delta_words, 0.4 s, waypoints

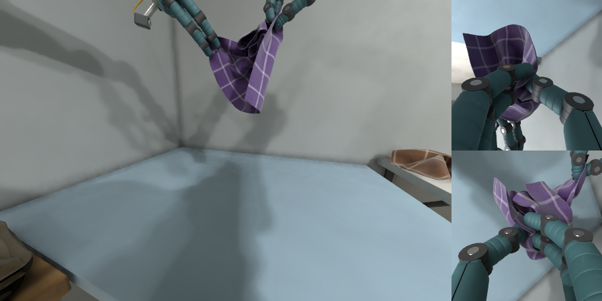R 99 -167 338, -48 87 10, -59 -40 70, 0, tips 0 -6 146, 12 5 148, -12 5 148. L -34 -134 371, 68 72 16, -9 -14 99, 0, tips 0 3 145, 12 -2 146, -12 -3 147. Base. Head -5 15. Camera 185, 0 26 97, 100 0 0

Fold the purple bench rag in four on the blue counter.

R right 4 down 13 away 6 tipnear 9 cw 8 tipleft 12t500531479i500474485m500474484 L left 8 up 23 near 7 tipaway 2 ccw 2 tipleft 12t500472480i500521487m500525485 B500500500 E499500
